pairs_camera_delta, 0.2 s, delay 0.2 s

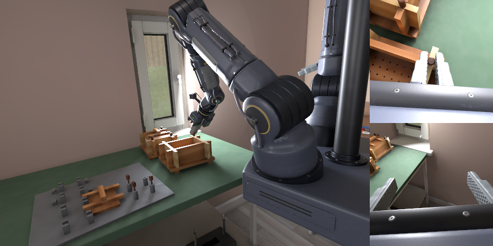R 547 -238 927, -72 27 64, 56 -31 76, 110. L 41 39 931, -33 69 65, 76 -21 61, 11. Base. Camera 376, -8 -97 -24

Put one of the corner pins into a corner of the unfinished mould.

R: position x=+0 y=+0 z=+0 rotation rx=+0.1 ry=+0.0 rz=+0.0 | L: position x=+1 y=+13 z=+1 rotation rx=-0.8 ry=-0.4 rz=-0.1 grip=-11 | base forward=+0 left=+0 turn_left=+0.0
